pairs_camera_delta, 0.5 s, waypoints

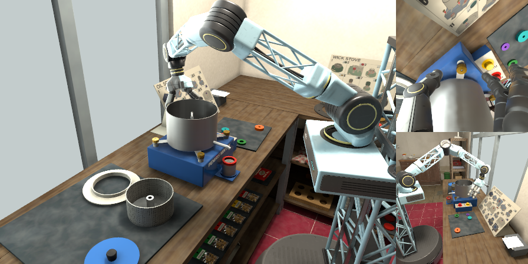R -64 -84 1421, 15 96 25, 95 -21 23, 94, tips 0 -58 182, 30 108 169, 0 58 184, -30 108 169. Base. Camera 755, 1 -89 -46

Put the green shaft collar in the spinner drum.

position x=+0 y=+0 z=+0 grip=+59 thumb thumb_x=+0 thumb_y=-34 thumb_z=-6 index index_x=+0 index_y=-18 index_z=+9 middle middle_x=+0 middle_y=+32 middle_z=-6 ring ring_x=+0 ring_y=-17 ring_z=+9 | base forward=+0 left=+0 turn_left=+0.0
